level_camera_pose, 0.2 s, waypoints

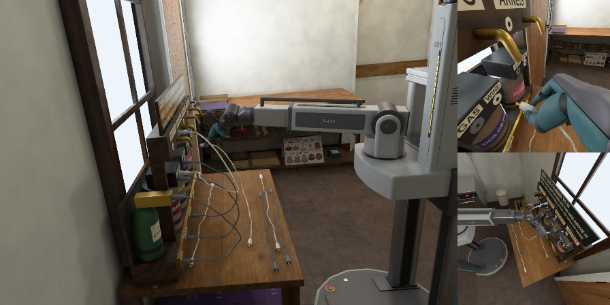R -149 504 1515, -61 79 -7, -1 9 100, 0, tips 17 37 121, 16 62 122, 7 32 70, -8 29 64, -17 31 56. Base. Camera 798, -3 34 94, 100 8 0
R463626629439579493499509600000t500500500i500500500m500500500r500500500l500500500 B500500500

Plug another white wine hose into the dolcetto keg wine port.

R458626629438578492499509600000t501510496i501490498r500500498l501500500
